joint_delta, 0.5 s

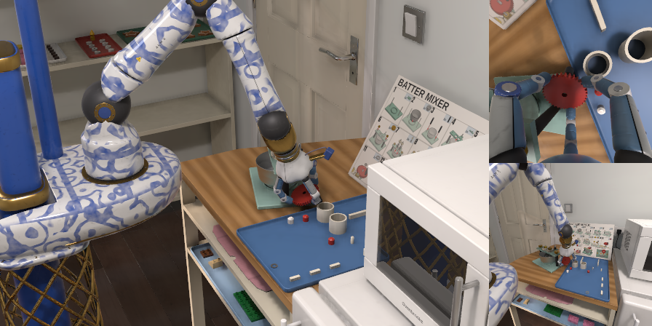R joints 19 39 -15 121 85 28 37, 493 -171 854, 41 13 -90, -74 -53 -41, 61, tips 0 -43 146, 24 12 146, -39 24 146. Torso joints 564. Base. Camera -266 -1564 1753, 35 82 -45, 91 -41 -4

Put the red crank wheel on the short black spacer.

R461500434420320560675485t500510498i488497496m514489497 B500500500
